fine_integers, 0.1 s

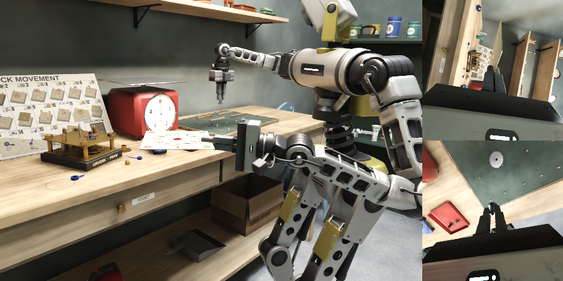R 228 -517 173, 0 0 -100, -93 -37 0, 11. L 485 171 169, 86 -50 0, 0 -1 100, 1. Base. Camera 678 845 370, -28 -92 -27, -96 28 3
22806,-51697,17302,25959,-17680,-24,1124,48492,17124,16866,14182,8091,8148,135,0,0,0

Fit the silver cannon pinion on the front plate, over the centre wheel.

22862,-51631,17314,25957,-17682,7,29,48508,17202,16892,14109,8056,8168,0,5245,280,1170
